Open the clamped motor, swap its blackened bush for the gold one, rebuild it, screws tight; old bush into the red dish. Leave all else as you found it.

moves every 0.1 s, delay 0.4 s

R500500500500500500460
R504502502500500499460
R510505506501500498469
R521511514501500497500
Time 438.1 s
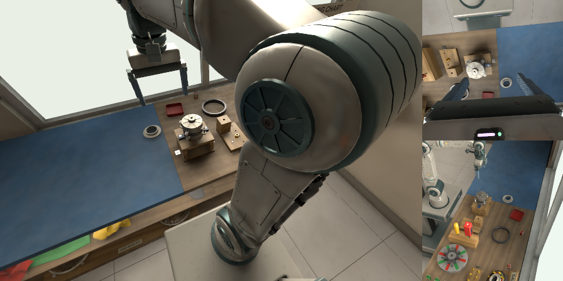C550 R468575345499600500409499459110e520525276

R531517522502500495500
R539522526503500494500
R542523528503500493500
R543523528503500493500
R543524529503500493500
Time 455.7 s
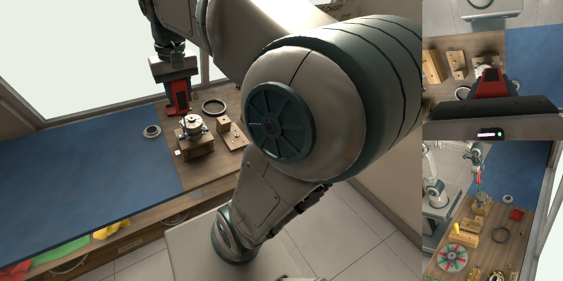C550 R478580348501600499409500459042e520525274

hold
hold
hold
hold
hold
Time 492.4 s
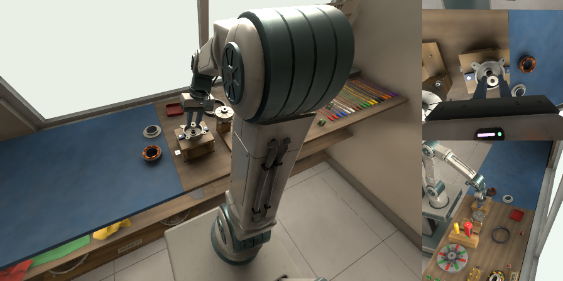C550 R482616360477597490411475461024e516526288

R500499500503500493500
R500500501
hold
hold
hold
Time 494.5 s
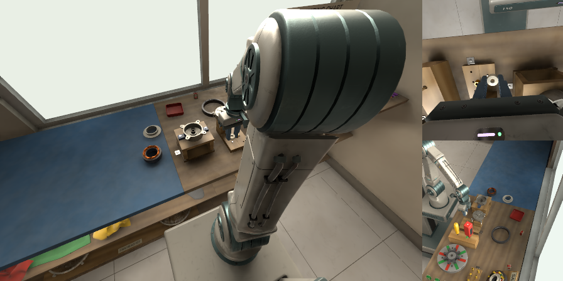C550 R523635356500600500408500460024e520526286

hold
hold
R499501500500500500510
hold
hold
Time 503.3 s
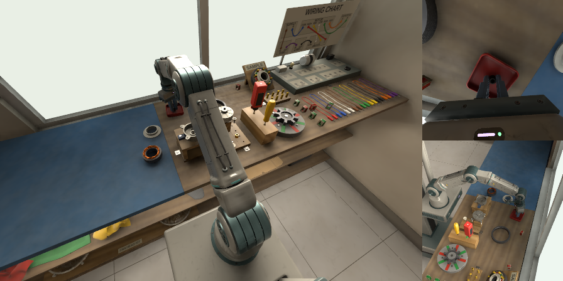C550 R450646422500600500436500424023e488566346

hold
R500492501
R501483500
R506472497500501501500
R513467492501502501500
R524469484502504501500
R534475476503506502500
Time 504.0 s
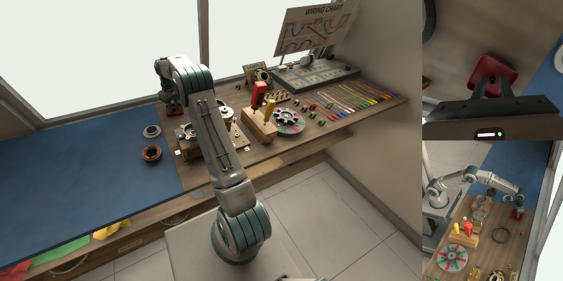C550 R450645422500600500436500424030e488565346

R541478473503507503500
R542478472503507503500
R541479473503506502500
R541479473503506502500
R542479473503507502500
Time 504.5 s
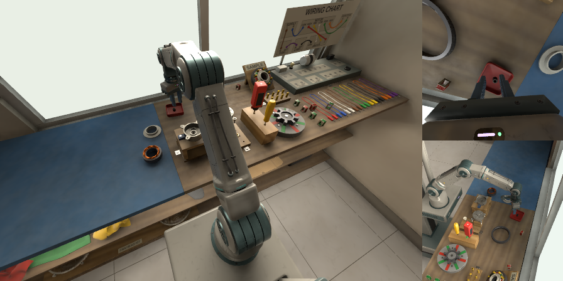C550 R462631414497600504430501428030e498548333

R542479473503507502500
R541479472503507502500
R541479472502506502500
R542479473502506502500
R542479473503507502500
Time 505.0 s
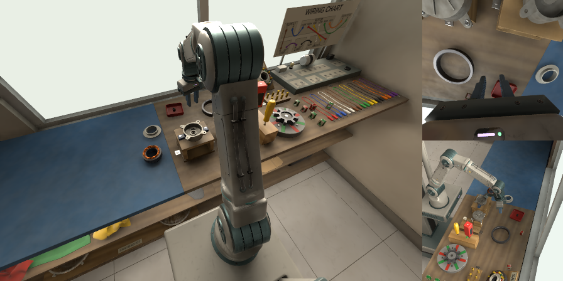C550 R483620400494599510422502437030e510533312

R541479473503507503500
R542480472503507503500
R542481473503507502500
R541483473503507502500
R537492476503506502500
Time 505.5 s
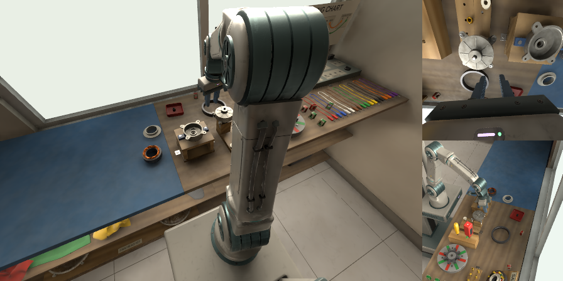C550 R505609385491598517415501447030e519527290

R532505481502506502500
R522523488501504501500
R513539493
R505550498
R501552501
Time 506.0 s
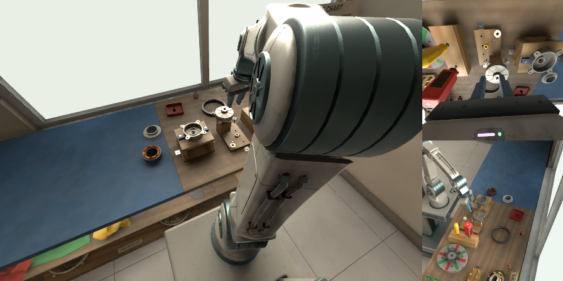C550 R525602372489596524410500457030e522525273

R498548503
R498541502
R499530501
R500518501
R500508501
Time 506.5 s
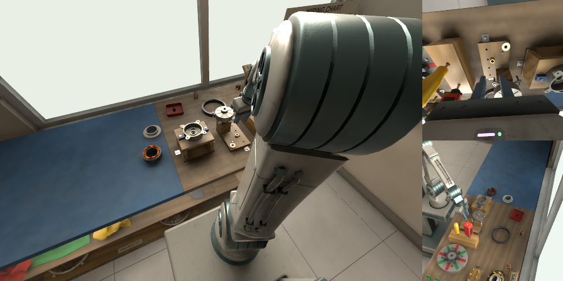C550 R530624370489596525408500460030e522526282

hold
hold
hold
hold
R499507500
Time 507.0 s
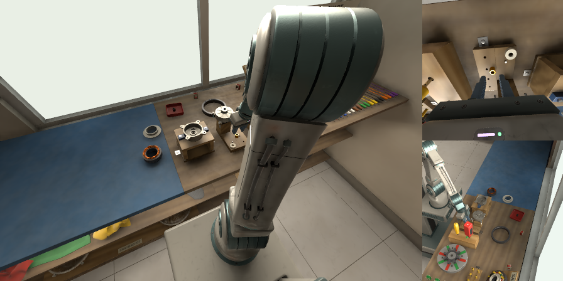C550 R529636371489596525408500460030e522526288

R499514500
R499517500
R500514500
R500508500
hold
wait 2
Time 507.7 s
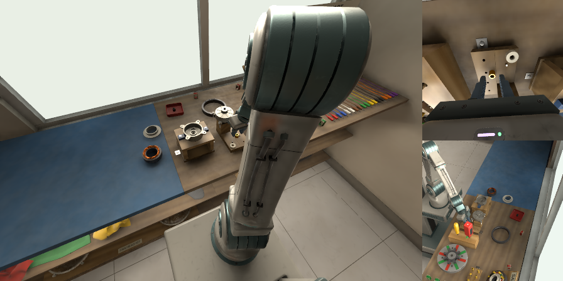C550 R529641371489596525408500460030e522527293

R500500500500500500470
hold
hold
hold
hold
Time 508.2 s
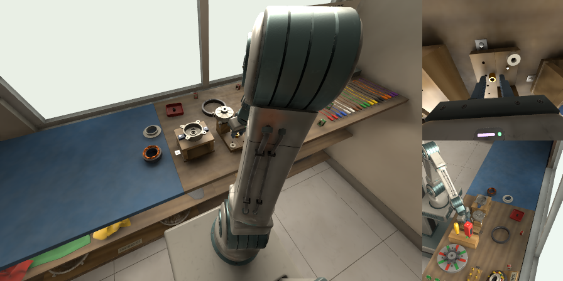C550 R529642371489596525408500460028e522527293

hold
R500493500
R500484500
R501471499
R501461498
R501453496
R498450496
R489454495
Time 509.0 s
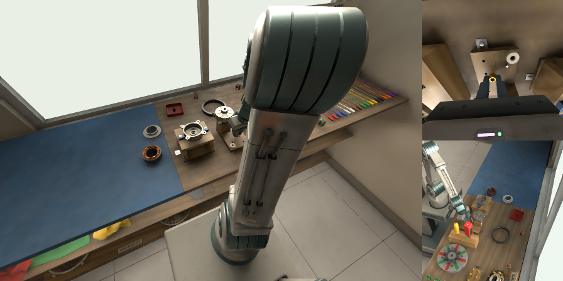C550 R529638371489596525408500460015e522526288

R477462493
R464477491
R454492491
R449504491
R449509491
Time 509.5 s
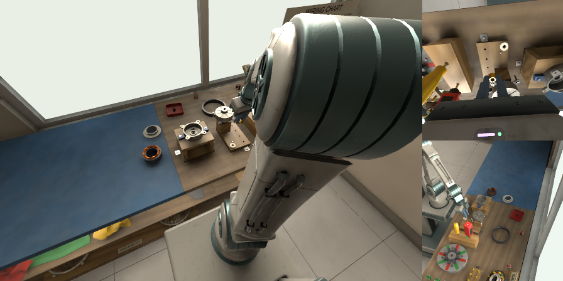C550 R526614368489596525408500460015e522525272

R449510491
R450510491
R455509492
R462507493501500501500
R473505495
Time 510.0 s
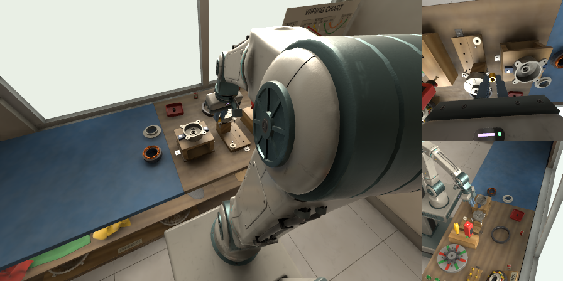C550 R502613364489596525408500460015e521525269

R483503497
R492501499
hold
hold
hold
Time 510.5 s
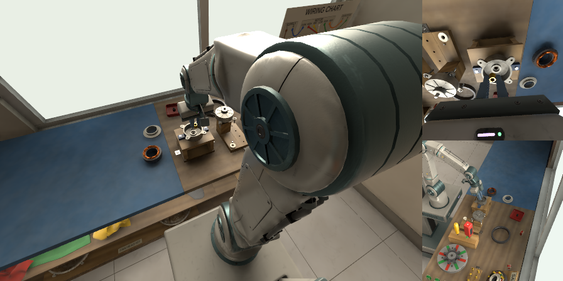C550 R483617360489596525408500460015e520525272

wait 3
R500507500
R501514500
R501517501
R501514500
R500510500
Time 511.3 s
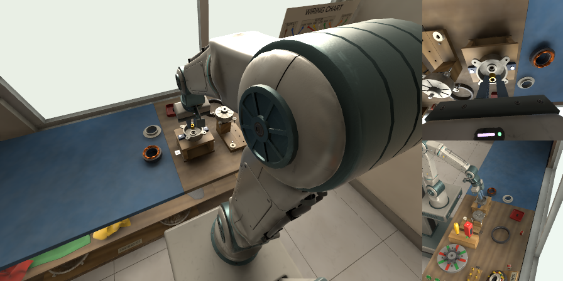C550 R482617360489596525408500460015e519525272

R500506500
R500503500
hold
R500503500
hold
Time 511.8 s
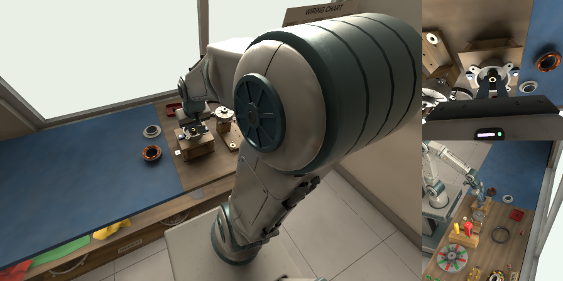C550 R482624360489596525408500460015e519525275

R500503500499500500510
hold
hold
hold
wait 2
R500494501
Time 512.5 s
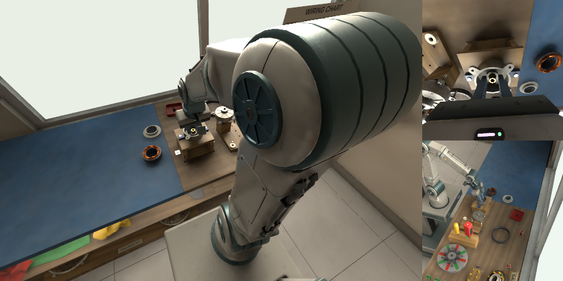C550 R482624360489596525408500460025e518525276

R500490501
R500491500498500499500
R500494500496500498500
R501497499491500496500
R501497498487500494475
R501498499487500494500
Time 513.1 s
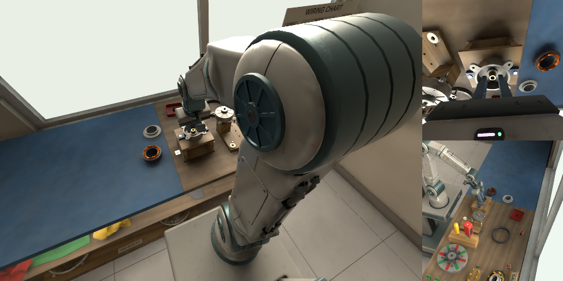C550 R482621361489596524408500460025e519525275

R501498499488500495500
R501498499491500496500
R500500500495500497500
R500504499498500499500
R500508499
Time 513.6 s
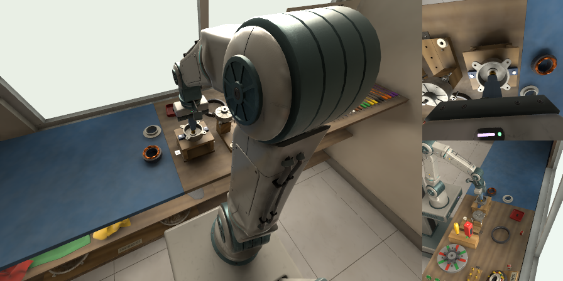C550 R482620360497600505408500460000e516526284

R500511500
R500512500
R500512500
R500514500
R500514500
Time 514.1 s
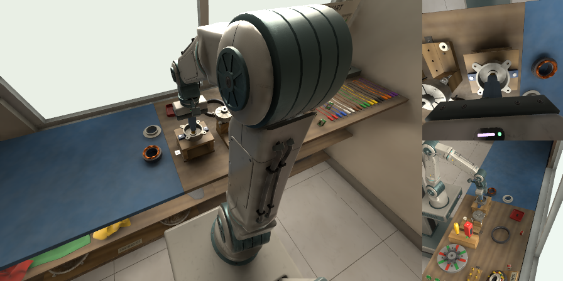C550 R482622360499600500408500460000e515526288

hold
hold
R500506500
R501498500
R503486500
R507476499
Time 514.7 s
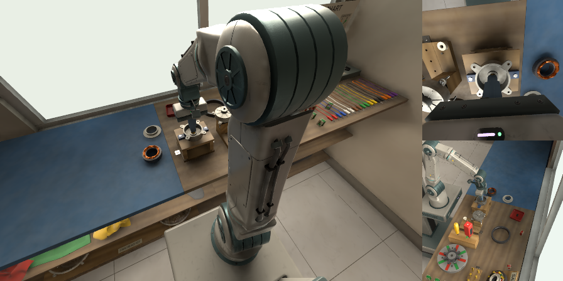C550 R482623360499600501408500460000e515526289

R519480498
R533492497500500500538
R544502496
R550506496
R552509496
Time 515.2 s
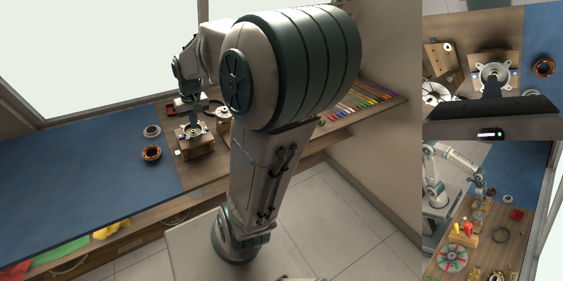C550 R486616359499600500408500460000e517526284

R552511496499500499500
R546518496
R539526496
R527533497
R516534498
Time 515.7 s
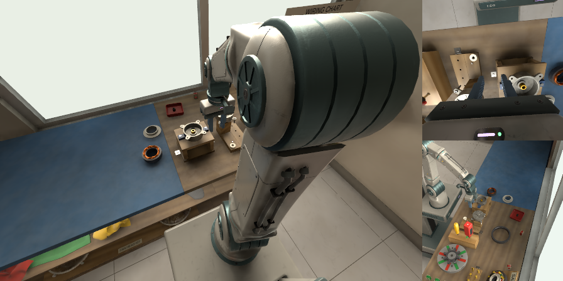C550 R511619357499600500408499460038e520525278

R507527499
R503517499
R500507500
R500503500
hold
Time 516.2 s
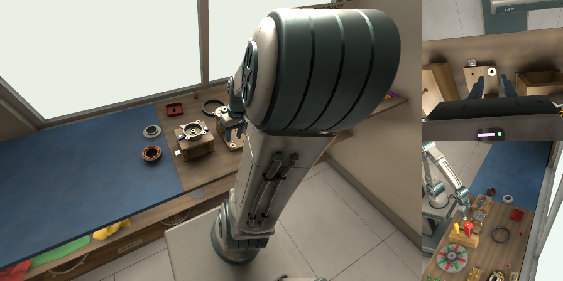C550 R523635356500600499408500460038e521526285

R500500500
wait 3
R500505500
R499510500
R499515500
R499516500
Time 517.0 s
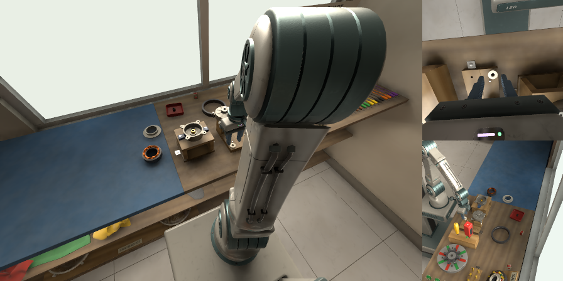C550 R523636356500600500408500460038e520526286

R500514500
R500510500
hold
hold
R500500501
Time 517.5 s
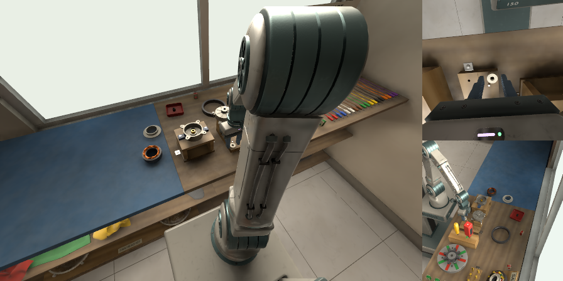C550 R523643356500600500408500460038e520527291

hold
R500500500500499500462
hold
hold
hold
hold
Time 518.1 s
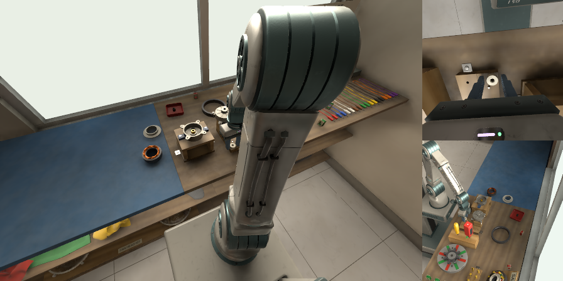C550 R523644356500600500408500460038e520527292

hold
R500493500
R500483500
R499468501
R495457501
R484453502500501500500
R472458502
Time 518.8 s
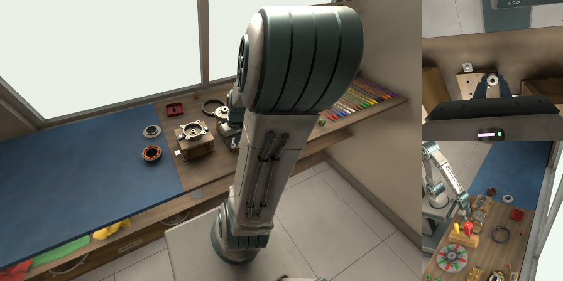C550 R523641356500600500409500459024e520526290

R460469504
R452480504
R447488504
R446492504
R451494504
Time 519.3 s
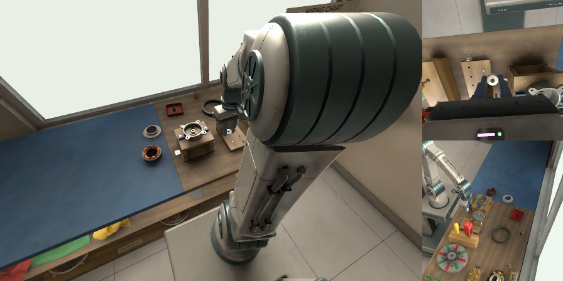C550 R513620357500600500408500460024e520525279

R458495503
R470496502
R481497502
R492499501
hold
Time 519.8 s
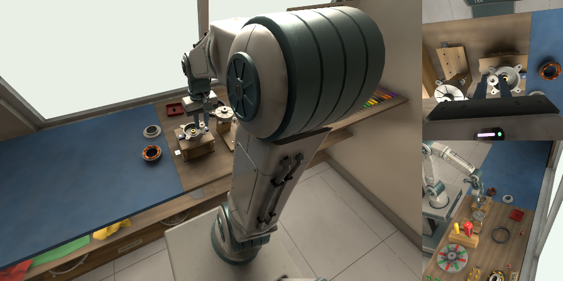C550 R487616359500600499408500460024e517526284

hold
R500500500
hold
hold
hold
R500507501
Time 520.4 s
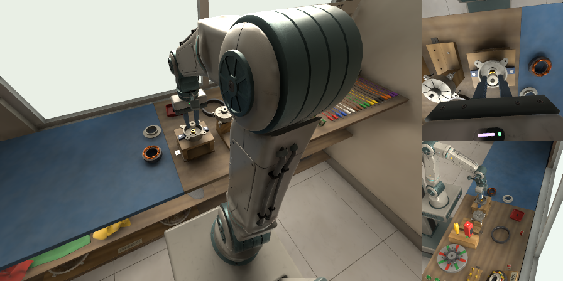C550 R482615359500600499408500460024e516526285

R500514501
R499518502
R499517501
R500515500
R500511500
R500506500
hold
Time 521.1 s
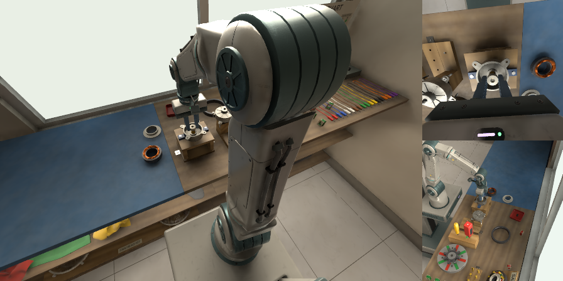C550 R482621360500600499408500460024e515526289

hold
R500504500500500500512
hold
hold
R500499500
hold
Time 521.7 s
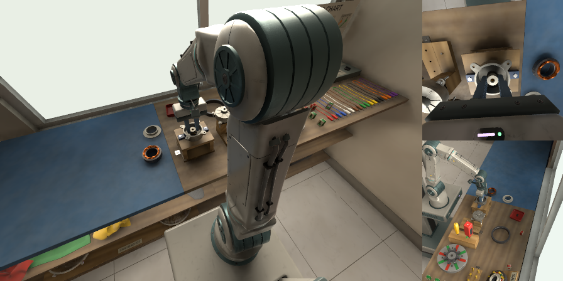C550 R482624360500600499408500460036e515526290

hold
hold
R500493500
R500485500
R495478499
R488478496
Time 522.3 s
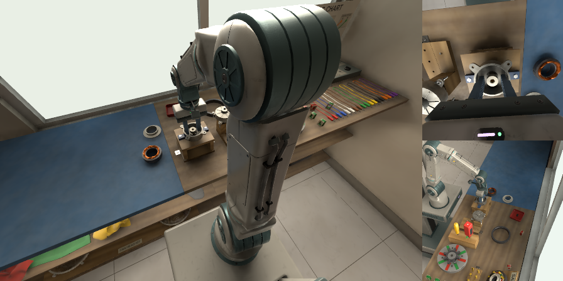C550 R482624360500600499408500460036e515527290

R473487492
R461498488501500500540
R453505486500500500540
R451506485500499501540
R450506485500499501529
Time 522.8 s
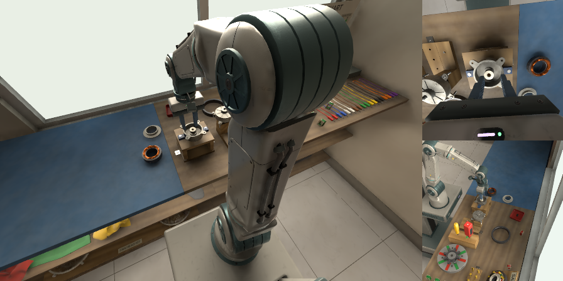C550 R477616358500600500408500460036e515526287

R451507484
R455510486
R462516488
R473523491
R483527494
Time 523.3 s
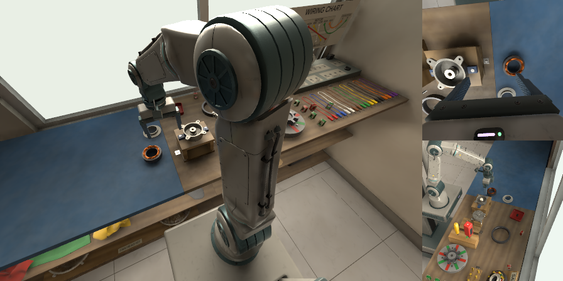C550 R452619351500600500409500459104e508528293

R492523498
R497516499
R500508500
hold
hold
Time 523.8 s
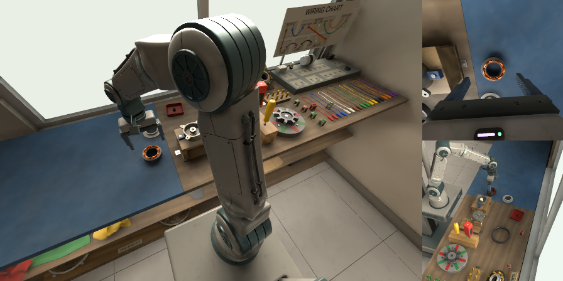C550 R439629347500600500409500459104e501531300

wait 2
R500507500
R500516500e498504510
R500528500
R500533500
R500528499
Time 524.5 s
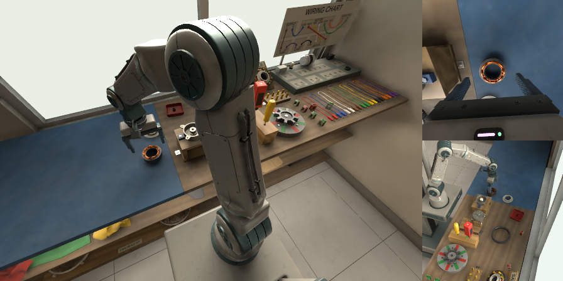C550 R439632347499600500409500459104e500531301

R500518500
R501508500
hold
hold
hold
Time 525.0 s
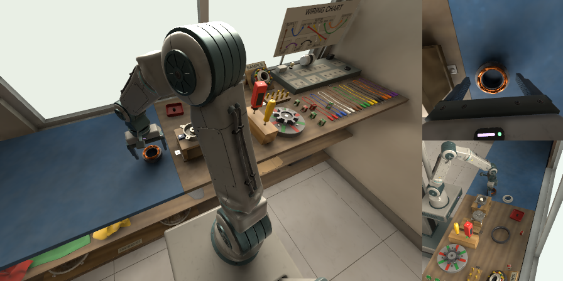C550 R439645347500600500409500459104e497534308

R500500500500500500460
R500500500500500500460
R500500500500500500460
R500500500500500500490
R500500500500500500490
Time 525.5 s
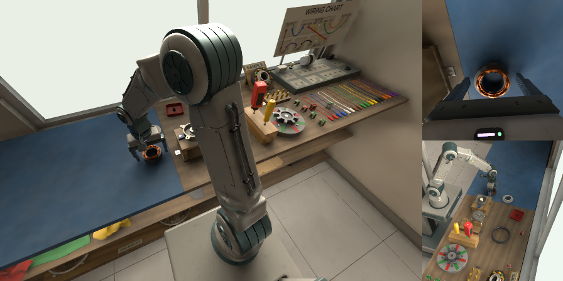C550 R439646347500600500409500459086e496534308

R500500500500500500490
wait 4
R500492500
R500481500
R500464501
R500450501
R502443502
R507443502
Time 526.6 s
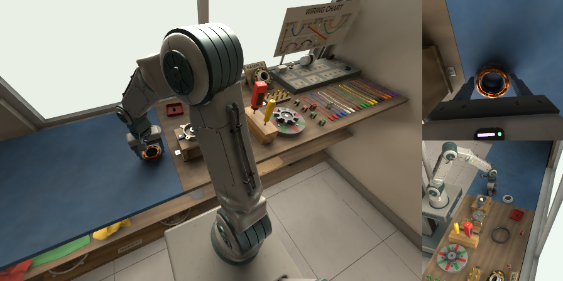C550 R439642347500600500409500459079e497534307

R520452507
R534462511
R546478514
R552491515500501499500
R554500515
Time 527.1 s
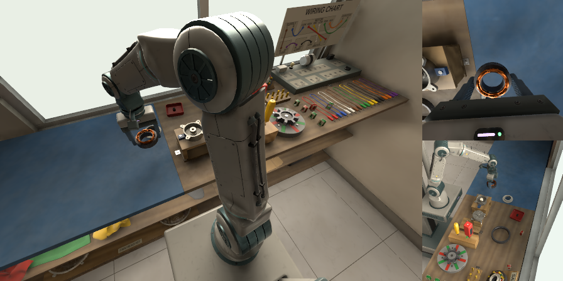C550 R443618348499600500409499459079e506529296

R553502516
R549502514
R543501512
R531500508
R519499506
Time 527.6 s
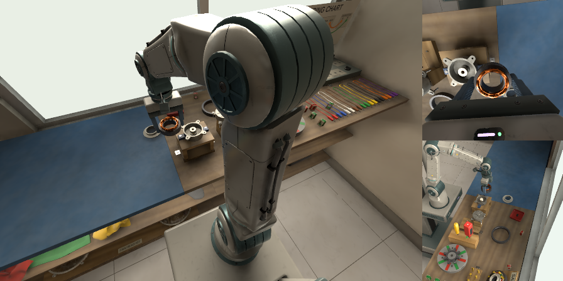C550 R468613355500600500408500460079e514526287

R508499503
R503499501
hold
hold
hold
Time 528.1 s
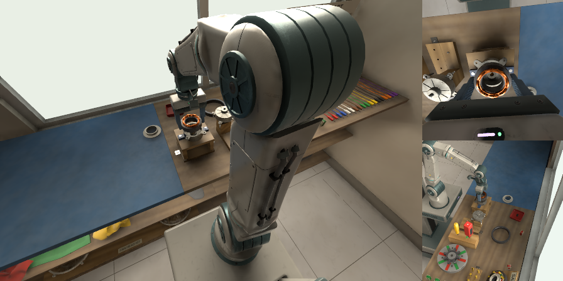C550 R482614359500600500408500460079e516526285

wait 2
R500502500
R499506500
R499509500
R500509499
R500507499
R500505500
R500502500
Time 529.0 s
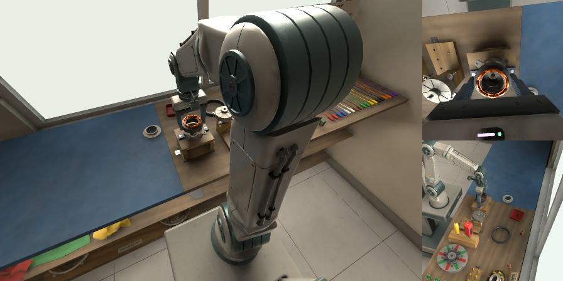C550 R482617360500600500408500460079e516526286

hold
hold
R500501500500500500523
hold
hold
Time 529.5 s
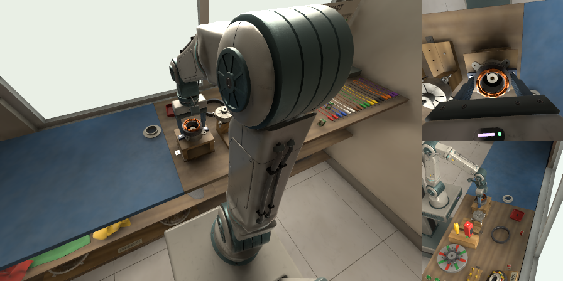C550 R482620359500600500408500460079e515526287

hold
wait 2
R501494500
R501486500
R502475501
R505469503
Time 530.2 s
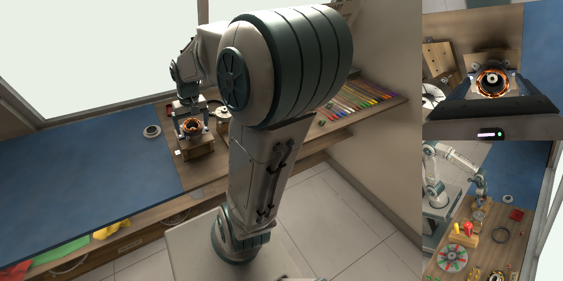C550 R482620360500600500408500460102e515526287

R515475511
R525485519
R534494525500501500500
R539497527500501500460
R541498529500501500460
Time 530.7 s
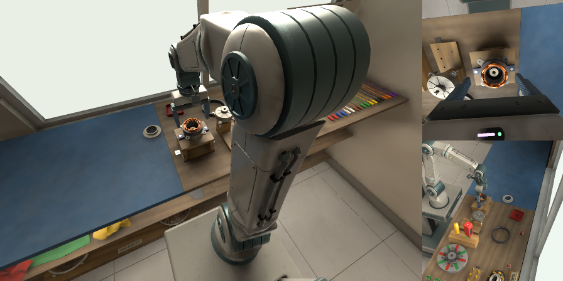C550 R486608362500600500408500460102e517526284

R540498529500501499460
R536498525500501499460
R530499521500501500460
R521499515500500500488
R513499509
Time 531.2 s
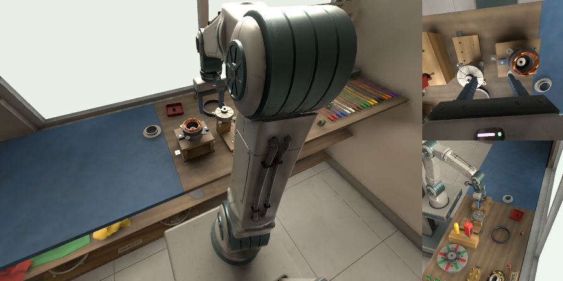C550 R504607375499600500408500461060e518527292

R506499504
hold
hold
hold
hold
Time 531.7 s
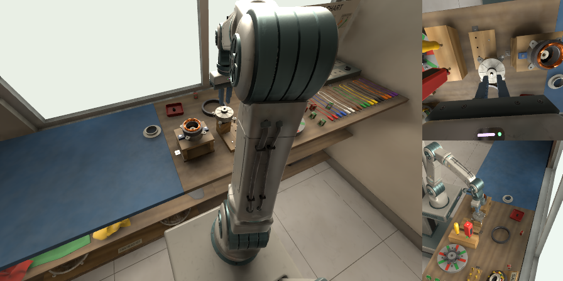C550 R514606382500600500408500462018e519528298

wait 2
R500506500
R499512500
R499516500
R500516499
R500513499
R500509500
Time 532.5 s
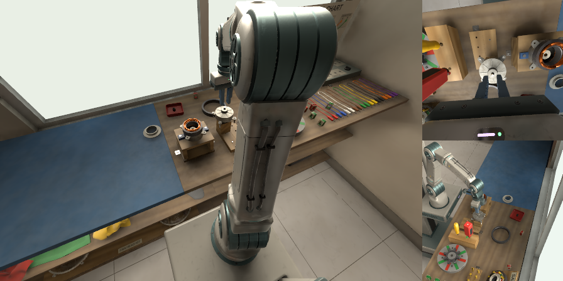C550 R514608382500600500408500462018e519528298

hold
hold
R500501500
hold
hold
